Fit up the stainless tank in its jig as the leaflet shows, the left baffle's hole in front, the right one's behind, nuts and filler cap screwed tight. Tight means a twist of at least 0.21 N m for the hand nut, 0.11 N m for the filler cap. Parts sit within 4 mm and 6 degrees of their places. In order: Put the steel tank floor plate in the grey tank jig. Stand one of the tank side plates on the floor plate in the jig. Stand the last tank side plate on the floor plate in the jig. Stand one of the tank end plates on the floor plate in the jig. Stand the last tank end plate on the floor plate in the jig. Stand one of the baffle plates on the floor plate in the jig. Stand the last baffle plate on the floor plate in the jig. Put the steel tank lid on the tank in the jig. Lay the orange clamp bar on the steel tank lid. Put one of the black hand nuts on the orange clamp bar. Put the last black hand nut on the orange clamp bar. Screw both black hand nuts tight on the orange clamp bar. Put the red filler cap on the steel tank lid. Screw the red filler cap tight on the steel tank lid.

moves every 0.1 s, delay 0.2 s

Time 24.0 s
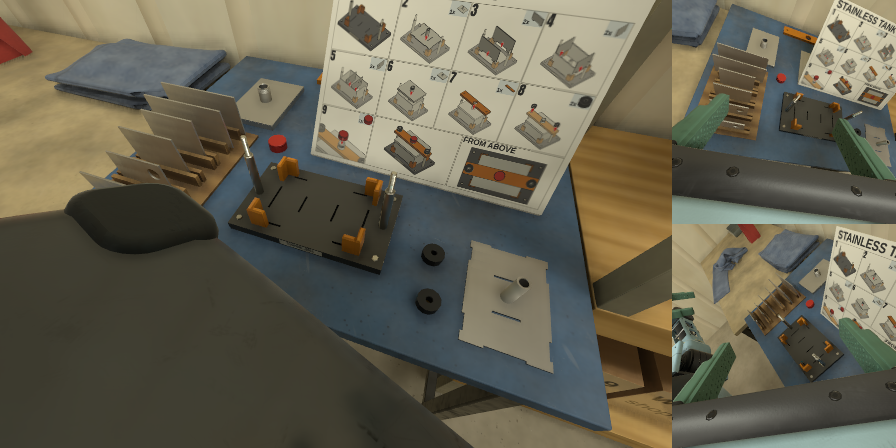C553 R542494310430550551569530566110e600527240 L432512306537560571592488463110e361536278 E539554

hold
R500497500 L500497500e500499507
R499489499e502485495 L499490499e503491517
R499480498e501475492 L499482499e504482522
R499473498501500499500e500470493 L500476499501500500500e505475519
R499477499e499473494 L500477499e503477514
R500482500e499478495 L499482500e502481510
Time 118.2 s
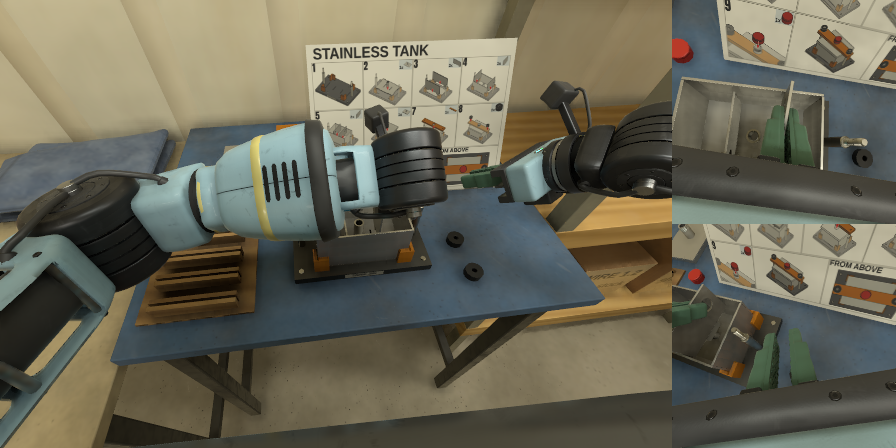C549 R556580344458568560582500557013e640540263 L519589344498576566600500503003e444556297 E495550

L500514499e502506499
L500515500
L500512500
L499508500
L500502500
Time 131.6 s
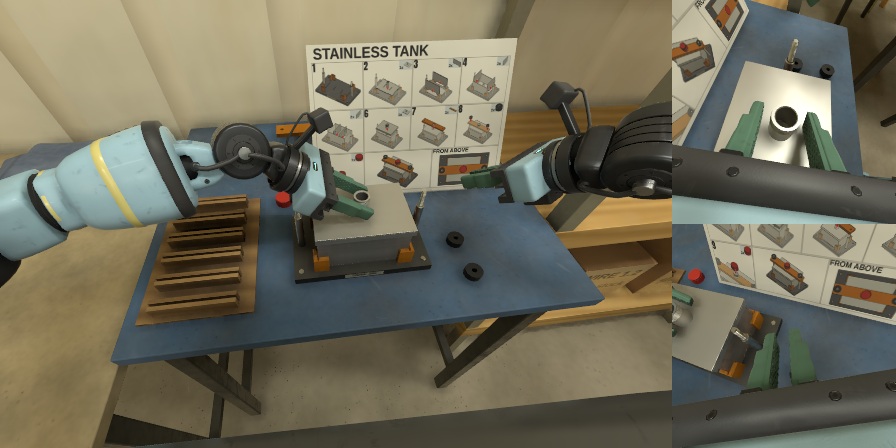C549 R556580344458568560582500557013e640540263 L514589337581558510511501401042e405556290 E495550

L490475499
L484471499500500500527
L470476502500497501500
L458485505499494501500
L450498506499493501500
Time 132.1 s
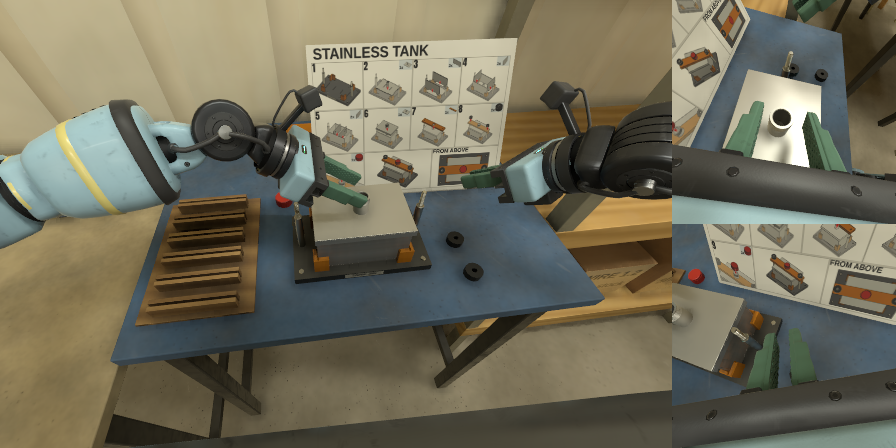C549 R556580344458568560582500557013e639540263 L510579336581558510512501401046e400552289 E495550

L448507507500492501500
L447512508500491501500e468501474
L448512508499491501500e471500474
L447511508499492501500e474501474
L447511508499492501500
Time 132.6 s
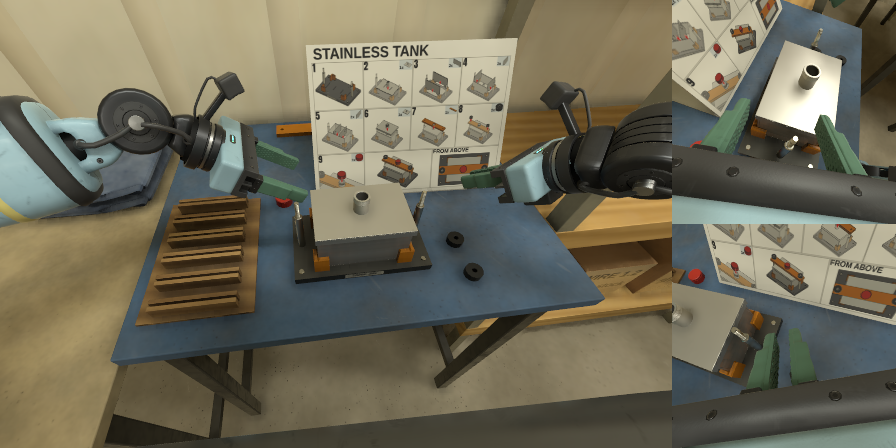C549 R556580343458568560582500557013e640540263 L484578340578559521526501403069e384550277 E495550

L446511508500491501500
L447512508500491501500
L447512508499491501500
L447512508499491501500
L447511508499491501500
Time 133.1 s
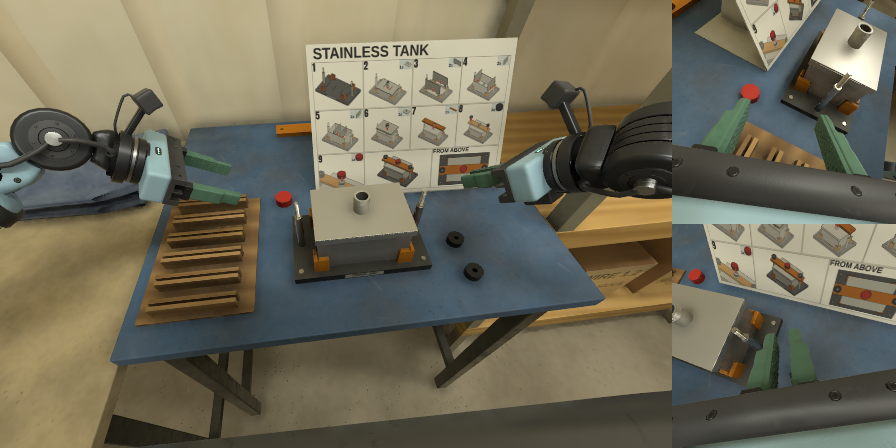C549 R556580343458568560582500557013e640540263 L455584344572561533541500409069e371552263 E495550

L447512508499491501500
L446511508500491501500e491498483
L446512507500491502500
L447511507500491502500
L448512507499492501500
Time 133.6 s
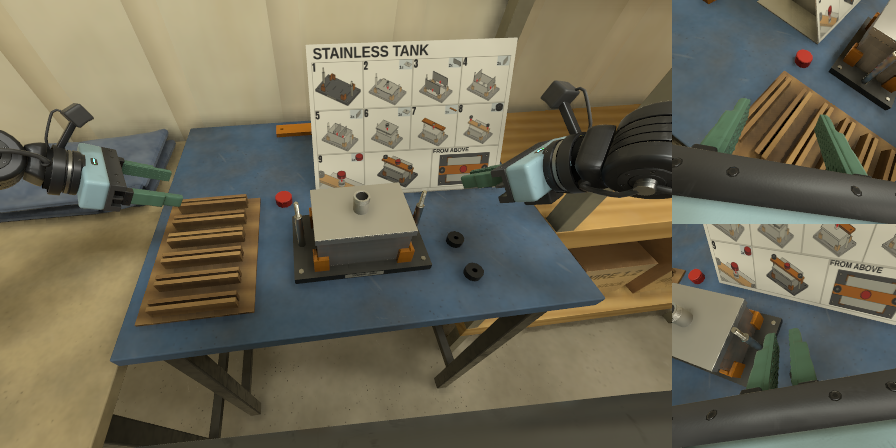C549 R556580343458568560582500557013e640540263 L426591349565562543556500417069e365553252 E495550

L448511507499492501500
L451511507499492501500
L457509506500492501500
L466507505500494501500
L474505504500495501500
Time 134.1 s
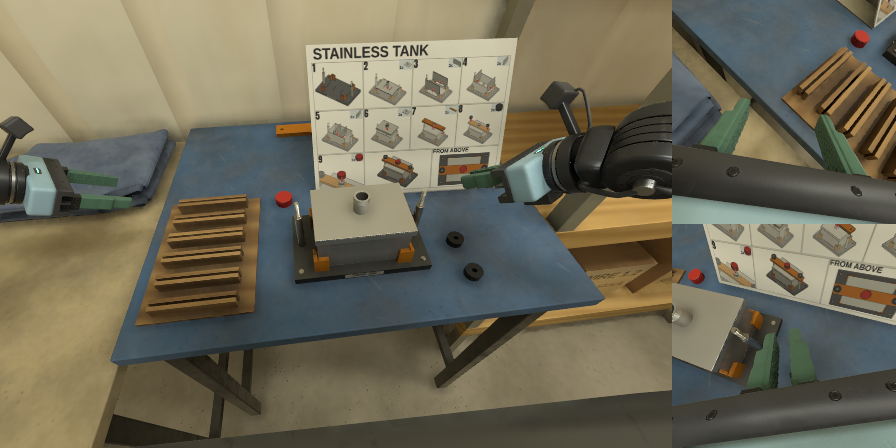C549 R556580343458568560582500557013e640540263 L398597353556564552568500426069e363554247 E495550

L483504503
L491502501500498500500
hold
hold
hold
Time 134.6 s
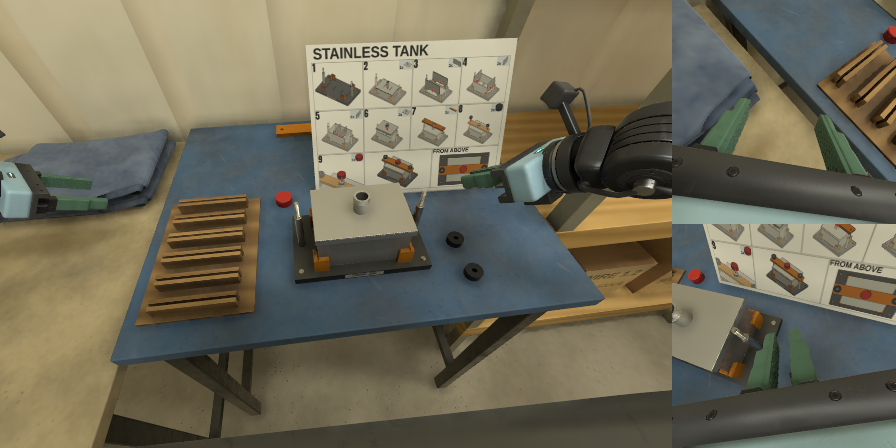C549 R556580343458568560582500557013e640540263 L386599355552565556573501432069e363555247 E495550

B500500499
B503501493
B507503481
B512505467
B517507454
